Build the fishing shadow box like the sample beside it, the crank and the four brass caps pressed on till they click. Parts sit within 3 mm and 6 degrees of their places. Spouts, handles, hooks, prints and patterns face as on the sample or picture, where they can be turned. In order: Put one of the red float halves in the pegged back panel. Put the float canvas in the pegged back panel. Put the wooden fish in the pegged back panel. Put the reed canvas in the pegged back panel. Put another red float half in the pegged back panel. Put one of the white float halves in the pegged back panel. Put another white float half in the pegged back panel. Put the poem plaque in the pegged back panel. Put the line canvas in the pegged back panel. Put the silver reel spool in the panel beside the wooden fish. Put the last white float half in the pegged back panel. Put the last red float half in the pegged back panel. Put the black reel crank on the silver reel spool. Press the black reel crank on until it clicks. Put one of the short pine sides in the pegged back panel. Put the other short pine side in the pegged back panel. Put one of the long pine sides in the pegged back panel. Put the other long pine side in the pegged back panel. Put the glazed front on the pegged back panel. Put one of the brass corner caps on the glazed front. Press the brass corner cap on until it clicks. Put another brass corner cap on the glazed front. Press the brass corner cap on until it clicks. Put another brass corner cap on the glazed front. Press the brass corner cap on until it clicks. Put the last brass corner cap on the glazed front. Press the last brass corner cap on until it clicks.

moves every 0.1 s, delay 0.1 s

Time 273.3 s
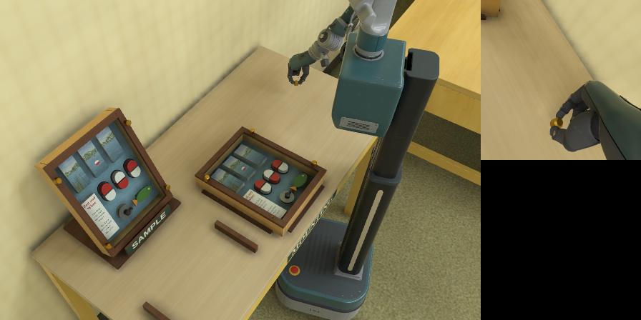C551 R555815605500600500400500506004t515534624i515562625m507544566r490540559l479540553e624700617

R463473459500495500500m500501497r500501498l500501498
R457486454500495500500
R455494452500495500500
R455498452500494501500r499502499l500501499
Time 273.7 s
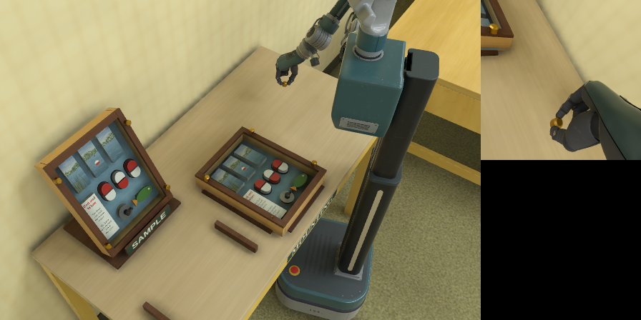C551 R539808588501600501400501499004t515534624i516562625m507545563r490541557l478541551e613703622

R456499452500494501500
R457499452500494501500
R457499451500494500500
R456499450500493500500
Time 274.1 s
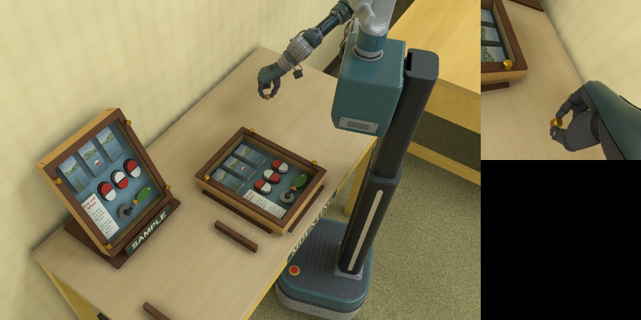C551 R522808570501600500400501491004t515534624i516562625m507545563r490542556l478542551e610742620

R455499449500492500500
R456499450500493500500
R457500450500493500500
R459500450500493501500
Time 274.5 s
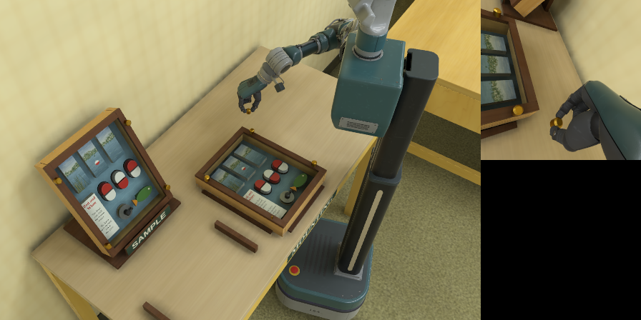C551 R504808550501600500402501481004t515534624i516562625m507545563r490542556l478542551e589771608

R461499448500493501500
R465499446500493501500
R469499443500493500500
R475499441500493500500
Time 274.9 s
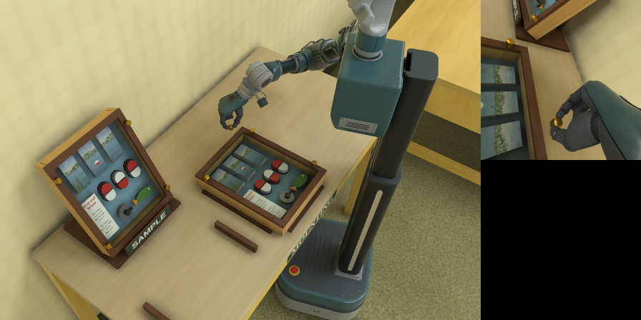C551 R489808529501600501404501471004t515534624i516562625m507545563r490542556l478542551e568781592

R482499438500493501500
R492499436500493501500
R503499435500493501500e474507461
R513499437500493501500
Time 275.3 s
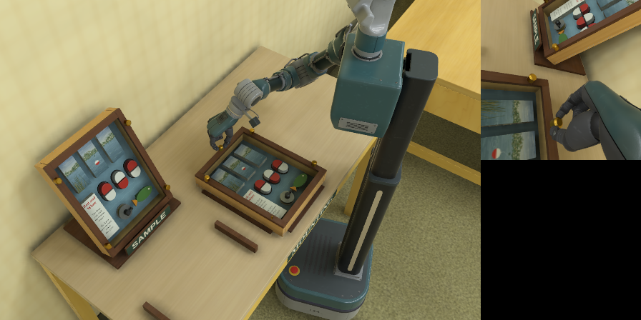C551 R484808504501600501408501462004t515534624i516562625m507545563r490542556l478542551e554786575

R522500440500494501500
R531500443500494500500
R537499446500494500500
R541500449500494500500
